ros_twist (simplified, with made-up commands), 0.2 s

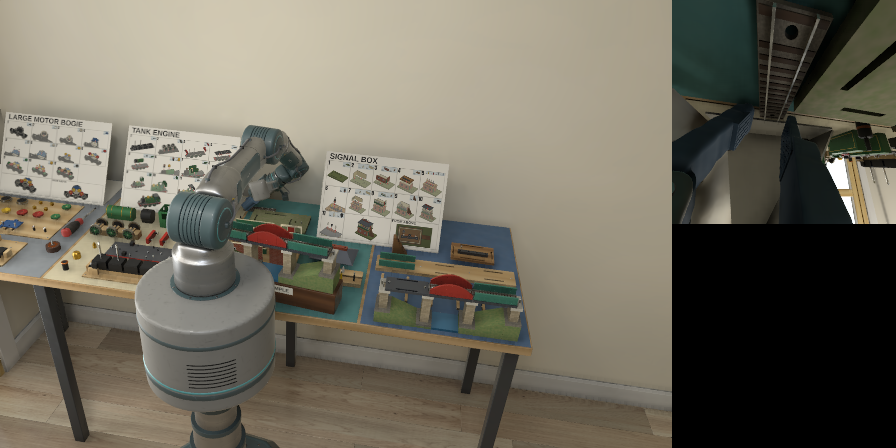R 707 -162 23, 13 71 -70, -93 34 17, 38. Base. Camera -1202 -16 1102, 83 -21 -52, -22 -97 5

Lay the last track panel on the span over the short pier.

twist: {linear: {x: 0.007, y: 0.018, z: -0.007}, angular: {x: 0.01, y: -0.01, z: 0.02}}
gripper: {position: 0.039}
cmd_vel: {linear: {x: 0.000, y: 0.000}, angular: {z: 0.00}}
